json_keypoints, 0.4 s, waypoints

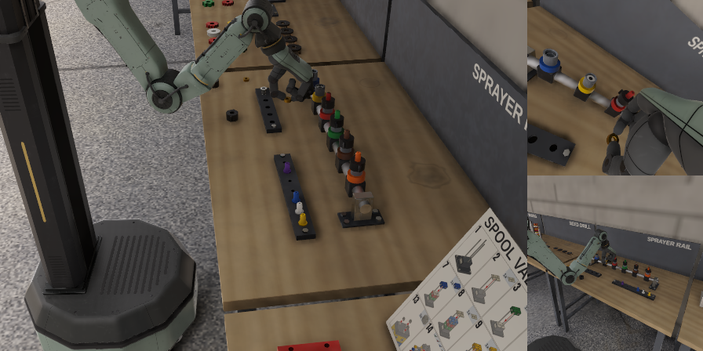R 603 -87 923, -18 1 -98, 98 -4 -18, 6, tips 22 37 129, 24 70 130, 8 54 77, -13 51 68. Base. Camera 502 -1509 1685, 2 82 -58, 100 -3 -1
{"arm": {"points": [623.8, -88.0, 1040.9, 590.0, -86.8, 925.0, 615.4, -87.9, 920.5], "thumb": [22.2, 37.2, 129.2], "index": [24.3, 70.0, 130.4], "middle": [8.2, 54.3, 76.5], "ring": [-13.5, 51.4, 67.5]}, "base": [0.0, 0.0, 0.000]}

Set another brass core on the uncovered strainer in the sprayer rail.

{"arm": {"points": [693.7, -14.2, 1049.6, 663.5, -15.5, 933.0, 683.2, -14.7, 929.6], "thumb": [23.1, 42.6, 127.2], "index": [25.2, 64.9, 128.0], "middle": [8.2, 54.0, 76.9], "ring": [-13.4, 50.9, 68.3]}}
